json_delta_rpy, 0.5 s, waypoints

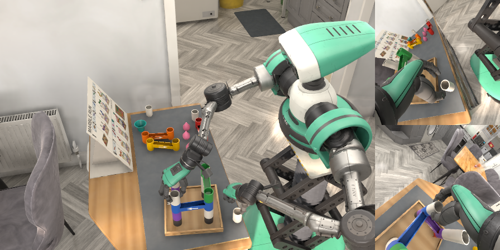R 572 121 902, 2 0 -100, 98 18 2, 26, tips 15 26 124, 24 66 125, 6 67 125, -10 43 56, -22 42 51. L 344 149 824, 0 0 -100, -17 98 0, 46, tips 15 -16 124, 24 -77 125, 6 -78 125, -10 -41 66, -22 -39 59. Base. Camera 647 967 1942, -12 -76 -64, -98 19 -4

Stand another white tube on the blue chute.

{"right": {"position": {"x": -0.2, "y": 0.1, "z": -1.0}, "rotation": {"roll": 0.1, "pitch": 0.6, "yaw": -0.2}, "grip": 0.33, "thumb": {"thumb_x": -0.3, "thumb_y": -3.2, "thumb_z": 0.3}, "index": {"index_x": -0.1, "index_y": 3.3, "index_z": 0.2}, "middle": {"middle_x": 0.0, "middle_y": 3.3, "middle_z": 0.2}, "ring": {"ring_x": -0.1, "ring_y": 0.3, "ring_z": -0.2}, "little": {"little_x": 0.7, "little_y": -0.8, "little_z": 0.9}}, "left": {"position": {"x": -0.4, "y": 0.4, "z": 0.5}, "thumb": {"thumb_x": 0.1, "thumb_y": -0.3, "thumb_z": 0.0}, "index": {"index_x": 0.0, "index_y": 0.8, "index_z": 0.0}, "middle": {"middle_x": 0.0, "middle_y": 0.5, "middle_z": -0.1}, "ring": {"ring_x": 0.0, "ring_y": 0.0, "ring_z": 0.1}, "little": {"little_x": 0.3, "little_y": -0.1, "little_z": -0.4}}, "base": {"forward": -0.4, "left": -0.6, "turn_left": 0.0}}
